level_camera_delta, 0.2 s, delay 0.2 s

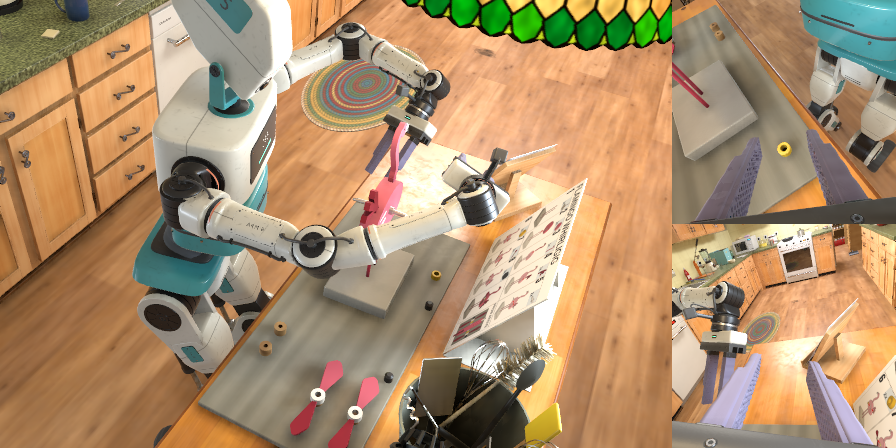R 367 839 1163, 18 35 92, 86 39 -32, 53. L 198 1013 1353, -47 71 -52, -64 13 76, 52. Base. Camera 1148, 6 66 75, 100 -9 0

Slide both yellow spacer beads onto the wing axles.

R497611490499487461500 L486540463477489542500 B500500500
